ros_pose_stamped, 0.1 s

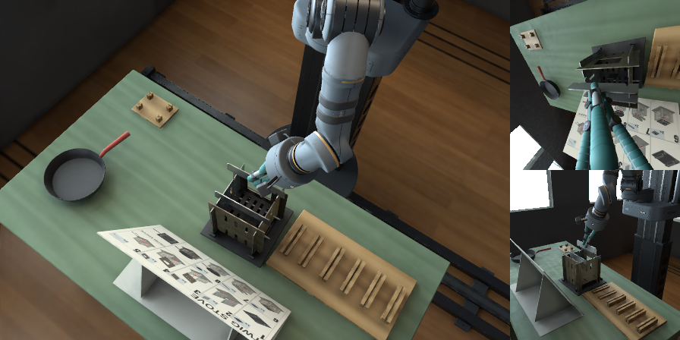R 518 66 974, 4 -48 -87, -57 71 -42, 6. Base. Camera 970 341 1960, -42 -26 -87, -57 82 3
pose: {position: {x: 0.5177, y: 0.0659, z: 0.9739}, orientation: {x: 0.293, y: -0.923, z: 0.245, w: 0.053}}
gripper: {position: 0.0062}
base: {forward: 0.0000, left: 0.0000, turn_left: 0.000}

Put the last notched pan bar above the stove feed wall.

pose: {position: {x: 0.5177, y: 0.0659, z: 0.9619}, orientation: {x: 0.292, y: -0.923, z: 0.244, w: 0.053}}
gripper: {position: 0.0001}
base: {forward: 0.0001, left: -0.0001, turn_left: 0.000}
